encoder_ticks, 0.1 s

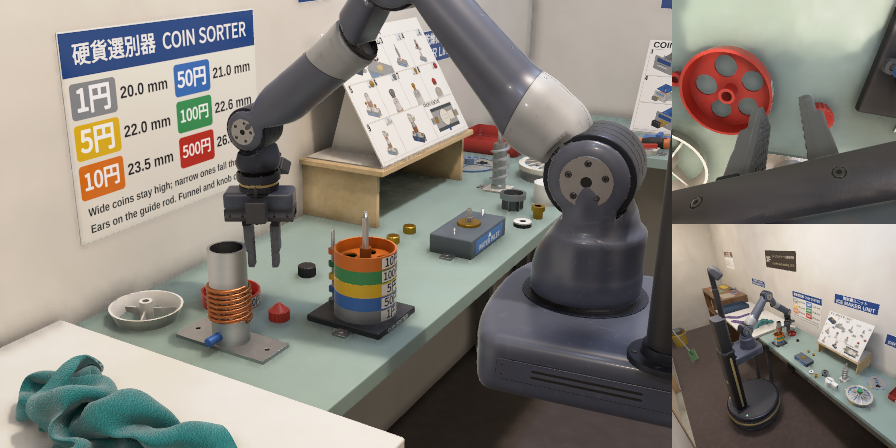R joints 1 53 76 -2 52 -111, 577 -19 84, -1 -3 -100, -93 -36 2, 28. Torso joints 518. Base. Camera -88 1067 586, 41 -85 -33, -90 -44 -1
2064,2649,2908,2024,2637,785,28,518,0,0,2048

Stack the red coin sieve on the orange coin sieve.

2080,2695,2856,2045,2648,710,28,519,0,0,2048
